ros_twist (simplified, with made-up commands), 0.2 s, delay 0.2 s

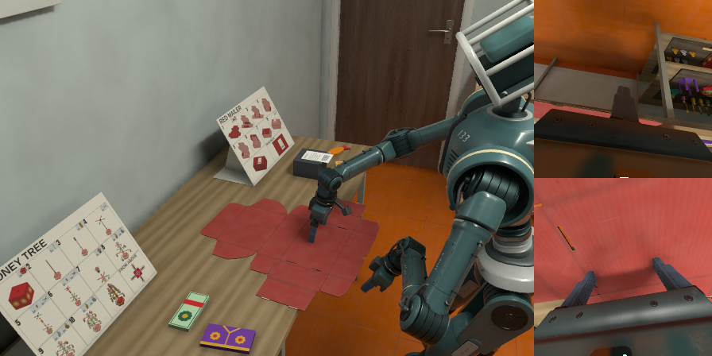R 520 -51 797, 18 -2 -98, 6 100 -1, 100. L 313 125 758, 54 -4 -84, 8 100 0, 0. Base. Camera 129 1234 1763, 35 -79 -49, -92 -39 -3

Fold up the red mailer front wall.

right_twist: {linear: {x: -0.017, y: -0.010, z: -0.042}, angular: {x: -0.02, y: 0.05, z: -0.02}}
right_gripper: {position: 0.100}
left_twist: {linear: {x: 0.051, y: -0.014, z: 0.002}, angular: {x: -0.01, y: -0.08, z: 0.00}}
left_gripper: {position: 0.000}
cmd_vel: {linear: {x: 0.000, y: 0.000}, angular: {z: 0.00}}
